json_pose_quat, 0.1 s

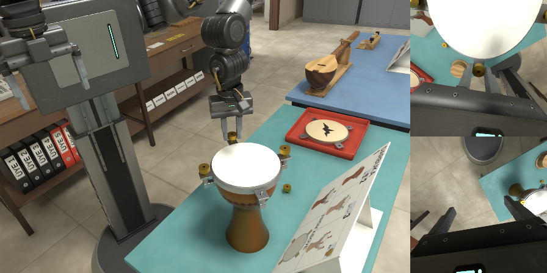R 359 -142 545, 0 0 -100, 0 100 0, 110. L 465 230 309, 0 0 -100, -53 -85 0, 27. Base. Camera 989 -205 780, -69 45 -57, 60 79 -10
{"right": {"position": [0.359, -0.142, 0.545], "rotation": [0.001, 0.000, 1.000, 0.001], "gripper": 0.110}, "left": {"position": [0.465, 0.230, 0.309], "rotation": [0.000, 0.961, -0.276, -0.001], "gripper": 0.027}, "base": [0.000, 0.000, 0.000]}

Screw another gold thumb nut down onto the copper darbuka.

{"right": {"position": [0.360, -0.143, 0.545]}, "left": {"position": [0.467, 0.228, 0.309], "rotation": [0.000, 0.850, -0.527, -0.002], "gripper": 0.020}}
